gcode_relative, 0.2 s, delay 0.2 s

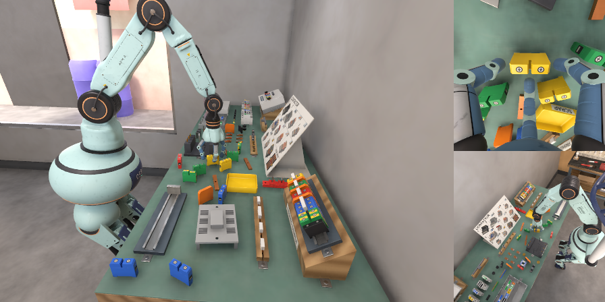R 392 20 865, 0 0 -100, 95 -32 0, 54, tips 0 -48 146, 42 24 146, -7 4 147. Base. Camera 369 -856 1328, 8 90 -44, 100 -8 1

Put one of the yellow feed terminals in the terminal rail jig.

G91 G1 X0.0 Y0.0 Z0.0 A0.0 B0.0 C0.0 S38.2
